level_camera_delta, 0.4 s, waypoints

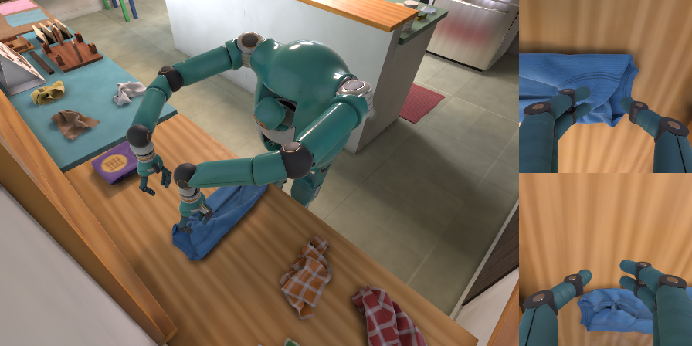R -371 870 711, 2 100 -7, 62 4 78, 36, tips 0 -27 146, 12 26 147, -12 26 147. L -212 872 556, -4 100 -3, -64 -5 -77, 37, tips 0 28 146, 12 -27 147, -12 -26 147. Base. Camera 1761, 0 74 67, 100 0 0

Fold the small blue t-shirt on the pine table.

R500500500500500500499t500500500i500500500m500500500 L525488473503499501501t500500500i500500500m500500500 B500500500
